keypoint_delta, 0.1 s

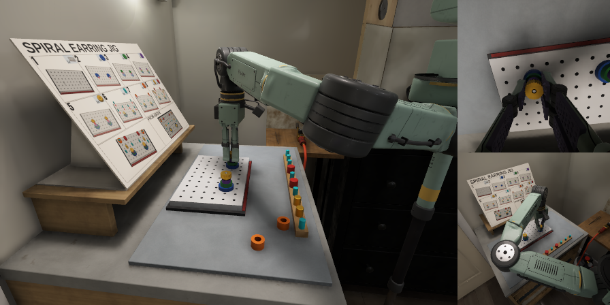R 8 273 659, 0 100 0, -27 0 -96, 22. Base. Camera 345, 0 38 92, 100 1 0

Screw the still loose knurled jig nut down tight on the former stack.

R500499500502500474497500525 B500500500
